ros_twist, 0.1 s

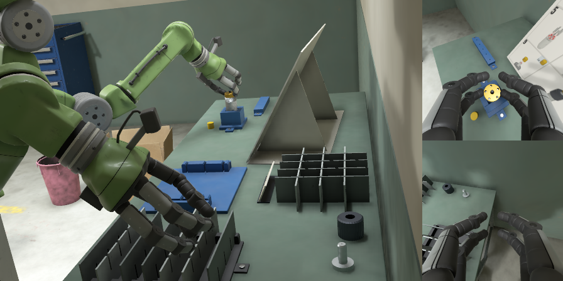R 599 -303 167, 69 16 -71, 23 -97 0, 17, tips 18 -16 146, 18 17 146, -18 17 146, -18 -17 146. L 437 621 116, 36 61 -71, 86 -51 0, 15, tips 18 17 145, 18 -14 143, -18 -23 146, -18 22 146. Base. Camera 798 -843 469, -27 91 -32, 96 25 -12

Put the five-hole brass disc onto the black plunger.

right_twist: {linear: {x: 0.000, y: 0.000, z: 0.000}, angular: {x: 0.00, y: 0.00, z: 0.00}}
right_gripper: {position: 0.017}
right_thumb: {thumb_x: 0.000, thumb_y: 0.000, thumb_z: 0.000}
right_index: {index_x: 0.000, index_y: 0.000, index_z: 0.000}
right_middle: {middle_x: 0.000, middle_y: 0.000, middle_z: 0.000}
right_ring: {ring_x: 0.000, ring_y: 0.000, ring_z: 0.000}
left_twist: {linear: {x: 0.000, y: 0.000, z: 0.000}, angular: {x: 0.00, y: 0.00, z: 0.00}}
left_gripper: {position: 0.045}
left_thumb: {thumb_x: 0.000, thumb_y: 0.000, thumb_z: 0.000}
left_index: {index_x: 0.000, index_y: 0.000, index_z: 0.000}
left_middle: {middle_x: 0.000, middle_y: -0.014, middle_z: 0.001}
left_ring: {ring_x: 0.000, ring_y: 0.017, ring_z: 0.001}
cmd_vel: {linear: {x: 0.000, y: 0.000}, angular: {z: 0.00}}
